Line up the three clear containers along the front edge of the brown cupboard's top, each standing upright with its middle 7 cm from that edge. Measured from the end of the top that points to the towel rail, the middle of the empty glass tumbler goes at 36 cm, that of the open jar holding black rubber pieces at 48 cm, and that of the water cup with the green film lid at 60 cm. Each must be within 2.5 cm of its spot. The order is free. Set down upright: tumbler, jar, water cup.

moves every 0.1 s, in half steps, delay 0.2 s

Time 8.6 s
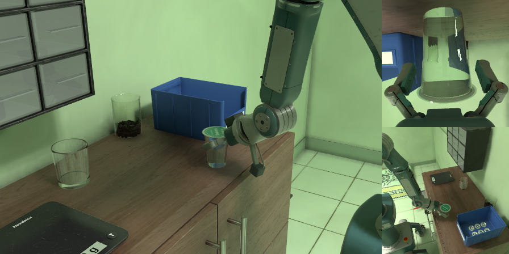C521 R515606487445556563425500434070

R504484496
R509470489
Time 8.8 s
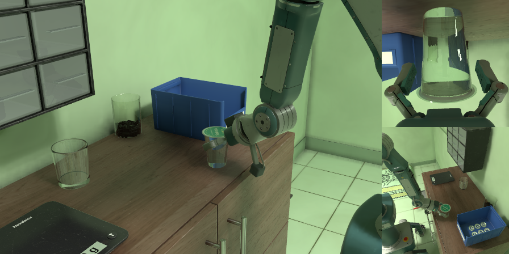C521 R515606487445556563425500434070

R515448483
R515428481
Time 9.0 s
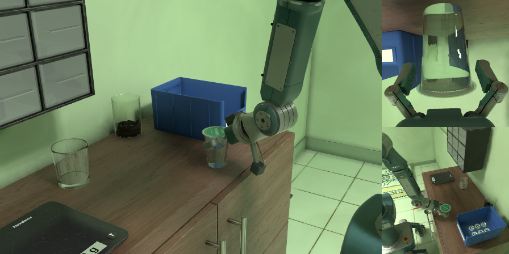C521 R515604486445556563425500434070

R506418489500498500500
R492422500499498499466
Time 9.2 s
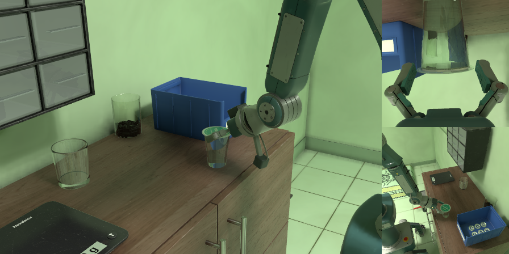C521 R517597485445556563425500434070

R468438519499498499500
R448458535500496500500
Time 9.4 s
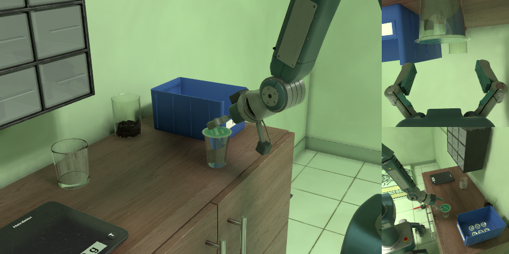C521 R517589484445556562425500434070

R430480552500496500500
R422494560499496499500
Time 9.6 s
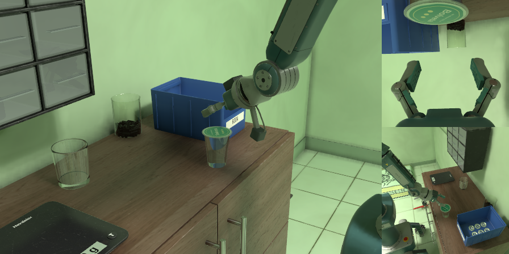C521 R512583486445556561426500433053

R416500562497496500500
R415502561499496501500
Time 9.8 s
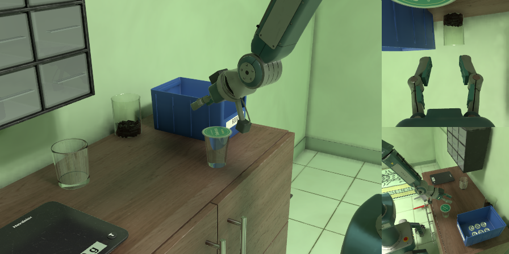C521 R504582493444557560427500432036

R415504558500496500500
R413506557500494500500
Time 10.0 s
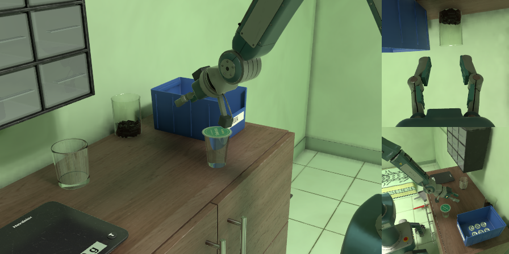C521 R495582500443558559428500431036

R413506557
R413504554500496500500
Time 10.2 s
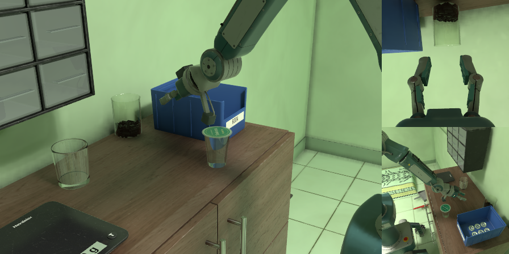C521 R485583506443558558429500430036

R416504548499496499500
R425504543500496500500
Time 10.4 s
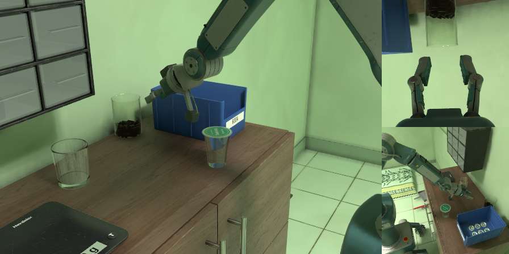C521 R475584513442558557430500429036

R447502531
R468500519500498500500
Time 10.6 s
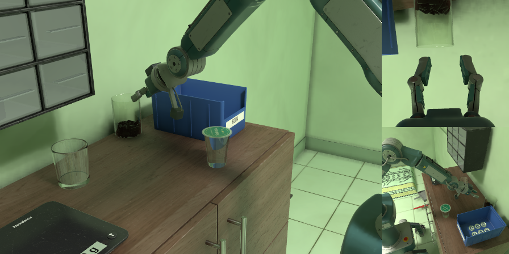C521 R466585518441559556431500428036

R487498509
hold
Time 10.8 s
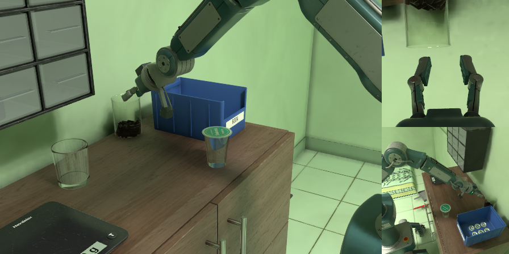C521 R460585521441559555432500427036

hold
hold
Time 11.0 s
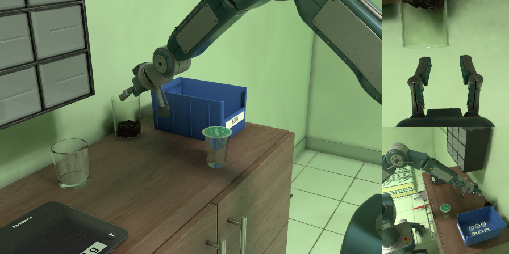C521 R459585522441559555432500427036

R494502505
R484508515
